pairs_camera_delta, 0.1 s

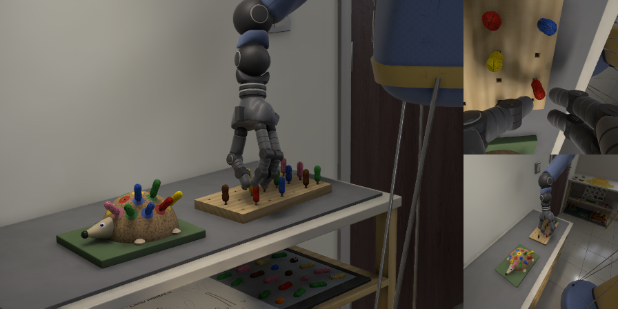R 46 52 1672, 0 99 -14, 71 -10 -70, 18, tips 0 -21 177, 15 19 178, -15 20 178. Base. Camera 1357, -3 -97 -25

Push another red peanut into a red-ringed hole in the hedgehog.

position x=+0 y=+15 z=+4 rotation rx=+0.1 ry=+0.0 rz=+0.1 grip=-1 thumb thumb_x=+0 thumb_y=+1 thumb_z=+0 index index_x=+0 index_y=+0 index_z=+0 | base forward=+0 left=+0 turn_left=+0.0
